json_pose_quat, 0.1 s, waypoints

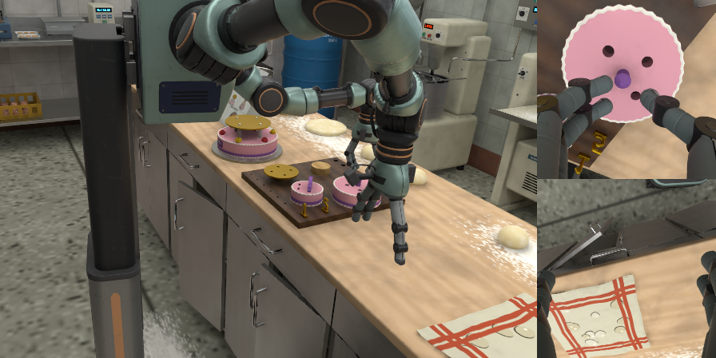R 359 -359 267, 0 0 -100, 0 100 0, 126, tips 0 -75 146, 12 74 147, -12 74 147. L 629 224 130, 1 0 -100, 67 -74 0, 24, tips 0 21 145, 12 -20 147, -12 -20 147. Base. Camera -87 -1061 727, 28 87 -41, 96 -28 6
{"right": {"position": [0.359, -0.359, 0.267], "rotation": [0.001, 0.000, -1.000, -0.001], "gripper": 0.126, "thumb": [0.000, -0.075, 0.146], "index": [0.012, 0.074, 0.147], "middle": [-0.012, 0.074, 0.147]}, "left": {"position": [0.629, 0.224, 0.130], "rotation": [0.001, -0.934, -0.357, -0.004], "gripper": 0.024, "thumb": [0.000, 0.021, 0.145], "index": [0.012, -0.020, 0.147], "middle": [-0.012, -0.020, 0.147]}, "base": [0.000, 0.000, 0.000]}

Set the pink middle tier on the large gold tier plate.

{"right": {"position": [0.360, -0.360, 0.266]}, "left": {"position": [0.629, 0.225, 0.090], "gripper": 0.023}}
